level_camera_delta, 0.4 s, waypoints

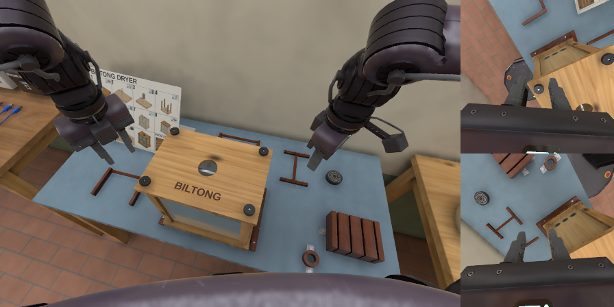R 205 398 271, -1 100 0, -73 -1 -68, 38. L -244 370 270, 0 100 0, 75 0 67, 38. Base. Head -4 54. Camera 740, 0 81 59, 100 0 0

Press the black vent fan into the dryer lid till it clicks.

R571547548500498499548 L500500501 B500500500
